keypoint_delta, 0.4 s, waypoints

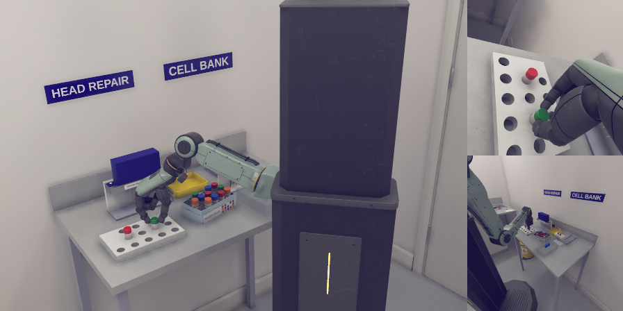R -269 762 1295, 0 100 0, -100 0 5, 9, tips 19 35 148, 21 76 150, 8 52 90, -13 48 79. Base. Camera 821, -1 40 92, 100 4 0

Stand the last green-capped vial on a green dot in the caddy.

R500483500490500501509500500t501509498i502491498m500500493r500500494 B500500500
